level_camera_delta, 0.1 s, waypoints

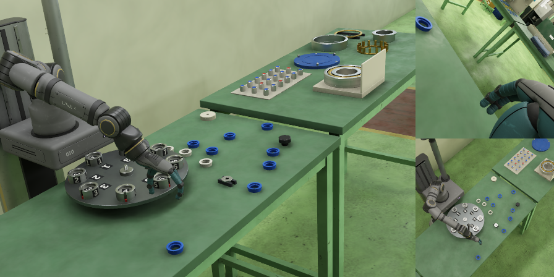R -170 687 1233, -1 100 1, 93 1 -37, 63, tips 12 1 105, 20 77 106, 5 77 105. Base. Camera 783, -4 41 91, 100 9 0

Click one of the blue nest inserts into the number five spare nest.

R516515411499548500501t500500500i501501500m500500500 B500499500
